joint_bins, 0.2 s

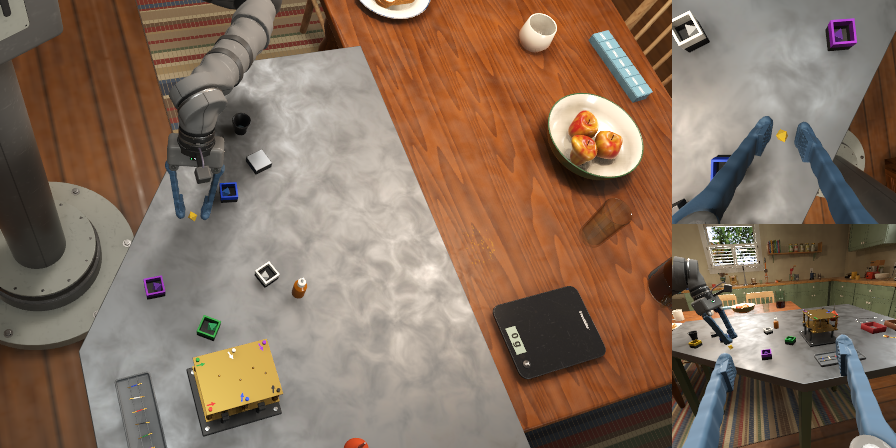R joints -11 29 25 124 124 -75 142, 455 -263 1031, 60 80 -7, 80 -59 11, 124. L joints 55 47 -61 121 94 -101 -126, 495 145 907, 27 -24 -93, -68 -74 0, 29. Camera 1018 -312 2192, -22 44 -87, 69 70 18

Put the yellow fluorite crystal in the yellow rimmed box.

128 128 128 128 128 128 128 255 119 126 130 126 119 131 124 60
